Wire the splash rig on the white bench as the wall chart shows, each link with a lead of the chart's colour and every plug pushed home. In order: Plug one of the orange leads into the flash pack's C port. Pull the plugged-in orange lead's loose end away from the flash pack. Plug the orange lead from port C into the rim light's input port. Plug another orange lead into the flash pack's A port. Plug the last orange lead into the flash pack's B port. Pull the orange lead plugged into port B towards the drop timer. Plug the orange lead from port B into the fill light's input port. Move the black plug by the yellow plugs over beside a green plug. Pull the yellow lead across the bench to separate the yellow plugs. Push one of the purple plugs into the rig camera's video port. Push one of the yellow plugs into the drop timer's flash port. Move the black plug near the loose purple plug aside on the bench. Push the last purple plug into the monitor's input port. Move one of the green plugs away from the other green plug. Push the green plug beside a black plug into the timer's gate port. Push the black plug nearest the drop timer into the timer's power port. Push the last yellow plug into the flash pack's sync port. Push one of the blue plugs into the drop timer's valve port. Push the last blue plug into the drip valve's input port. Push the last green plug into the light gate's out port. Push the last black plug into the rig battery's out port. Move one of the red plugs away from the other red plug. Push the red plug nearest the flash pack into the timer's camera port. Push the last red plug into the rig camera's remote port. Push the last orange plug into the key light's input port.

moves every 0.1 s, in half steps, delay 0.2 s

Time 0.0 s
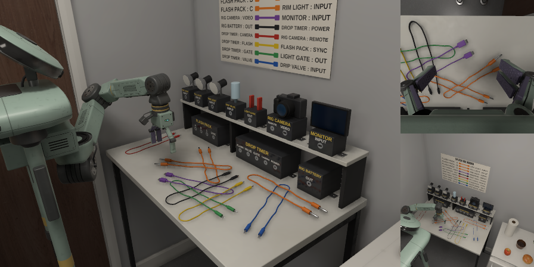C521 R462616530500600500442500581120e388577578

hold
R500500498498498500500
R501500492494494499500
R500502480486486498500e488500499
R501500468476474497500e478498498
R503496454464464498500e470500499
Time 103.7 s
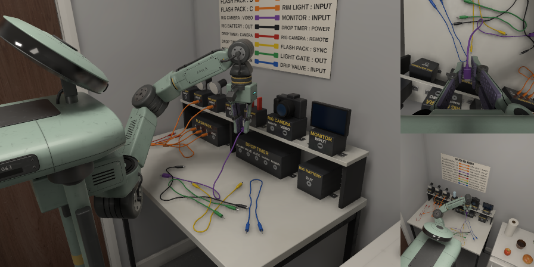C521 R537588500501600503418500557016e455567519

R587526532502536496500e558512484
R563522535502522496500e540508488
R541518529502512496500e525510495
R526516521e514510498
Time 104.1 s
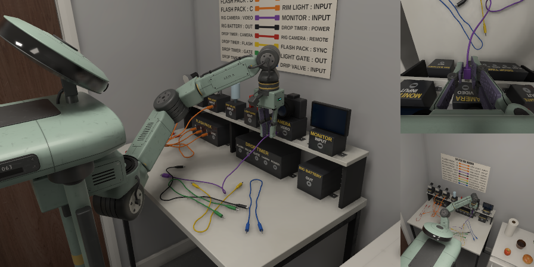C521 R558594504504600503439500579016e474571516

R513510511
R506506505
hold
hold
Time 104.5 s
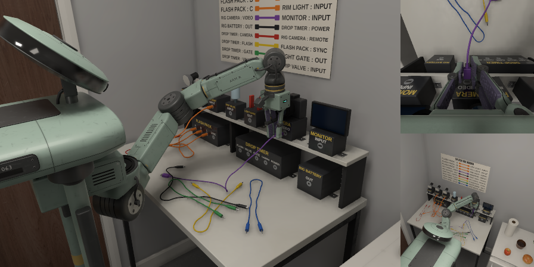C521 R563596508505600504442500581016e478573515

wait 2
R502500500
R504502500502500498500
R506504505505500494500
R507502507505500490500
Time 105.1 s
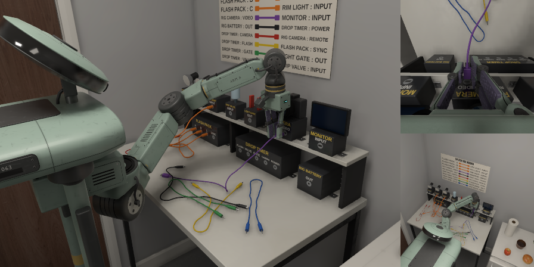C521 R563597508506600504442500581016e478573515

R506500505505500492500
hold
R504498502
hold
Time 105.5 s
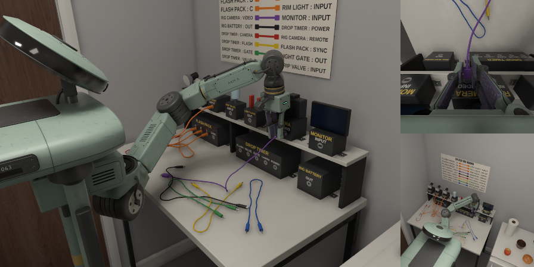C521 R564597509510599507442500581016e477574516

hold
R506498505503500494500
R509496507507500491500
R513496509507500489500
R515496512
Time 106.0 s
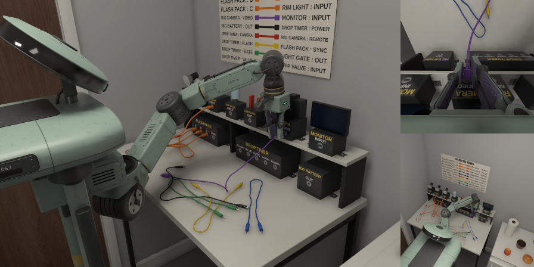C521 R564598509511599508442500581016e476574516

R517496512
hold
R508498505
R502498500502500496500
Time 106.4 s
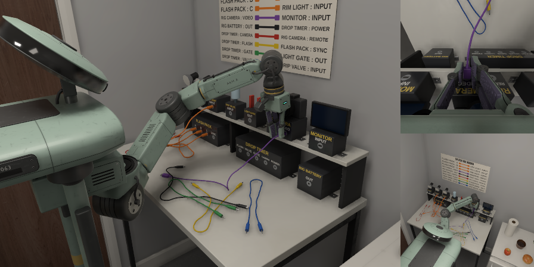C521 R565597510513599510442500581016e476574517

R500498498500500498500
hold
hold
R500498500502500498511
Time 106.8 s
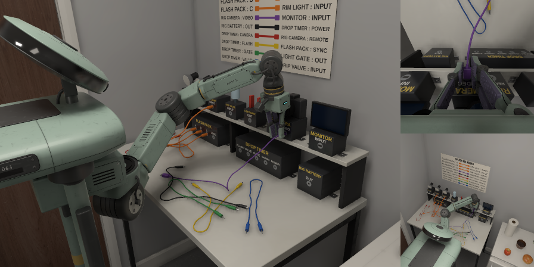C521 R565597510514599510441500581016e475574517

hold
hold
hold
hold
